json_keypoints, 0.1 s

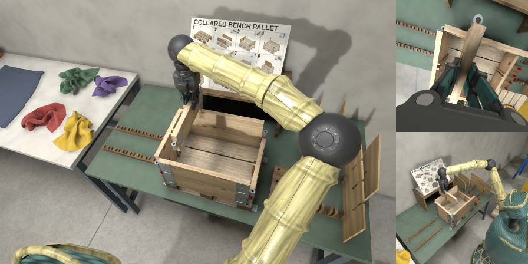R 732 -153 401, 0 0 -100, -33 -94 -1, 18. Base. Camera 87 -257 1062, 60 9 -79, 1 -99 -11
{"arm": {"points": [731.8, -153.6, 521.1, 738.4, -135.3, 401.2, 726.0, -170.9, 401.0]}, "base": [0.0, 0.0, 0.000]}

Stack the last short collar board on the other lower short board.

{"arm": {"points": [711.2, -204.3, 522.8, 713.7, -194.6, 402.8, 707.1, -213.5, 402.8]}}
